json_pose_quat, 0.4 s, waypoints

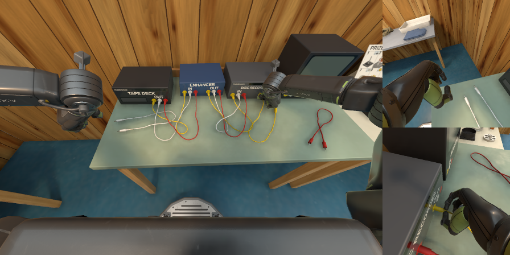R 627 -373 838, 50 21 -84, -3 -96 -26, 0, tips 18 36 107, 21 53 108, 6 45 63, -10 43 56, -22 42 51. L 385 338 980, 40 7 -92, 19 -98 0, 7, tips 17 -31 106, 18 -63 108, 6 -44 74, -10 -40 66, -22 -39 60. Base. Head 0 54. Camera 94 -1 1326, 59 0 -81, 0 -100 0
{"right": {"position": [0.627, -0.373, 0.838], "rotation": [0.123, -0.958, 0.050, -0.255], "gripper": 0.000, "thumb": [0.018, 0.036, 0.107], "index": [0.021, 0.053, 0.108], "middle": [0.006, 0.045, 0.063], "ring": [-0.010, 0.043, 0.056], "little": [-0.022, 0.042, 0.051]}, "left": {"position": [0.385, 0.338, 0.980], "rotation": [0.018, -0.974, -0.092, -0.204], "gripper": 0.007, "thumb": [0.017, -0.031, 0.106], "index": [0.018, -0.063, 0.108], "middle": [0.006, -0.044, 0.074], "ring": [-0.010, -0.040, 0.066], "little": [-0.022, -0.039, 0.060]}, "base": [0.000, 0.000, 0.000], "head": [0.001, 0.941]}

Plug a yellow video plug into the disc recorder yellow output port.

{"right": {"position": [0.633, -0.368, 0.839], "rotation": [0.125, -0.957, 0.045, -0.257], "thumb": [0.019, 0.046, 0.101], "index": [0.021, 0.044, 0.103], "ring": [-0.010, 0.043, 0.057]}, "left": {"thumb": [0.017, -0.032, 0.106], "index": [0.018, -0.063, 0.107]}, "head": [-0.001, 0.941]}
